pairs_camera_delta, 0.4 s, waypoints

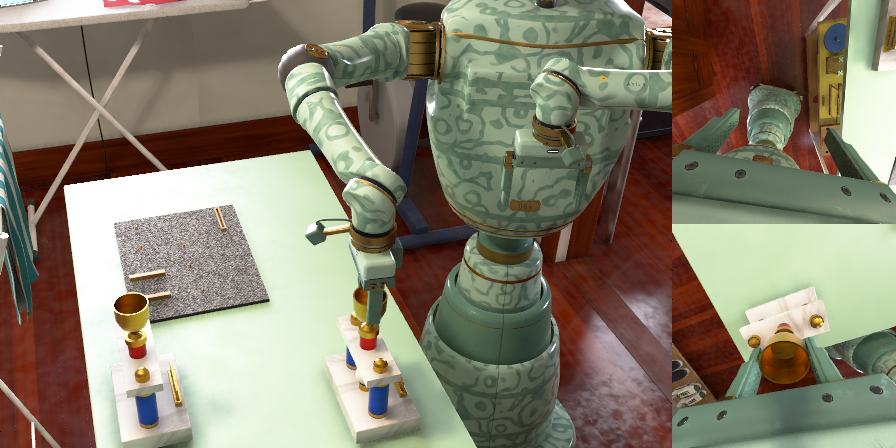R 52 125 1431, -2 82 58, -19 -57 80, 53. L 349 -44 1556, -1 82 58, -100 -4 3, 110. Base. Camera 1139, 1 -82 -58

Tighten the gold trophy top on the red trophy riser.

R: position x=+1 y=-2 z=-1 rotation rx=+0.0 ry=+0.7 rz=+0.5 grip=+18 | L: position x=+0 y=+0 z=+1 | base forward=+0 left=+0 turn_left=+0.0
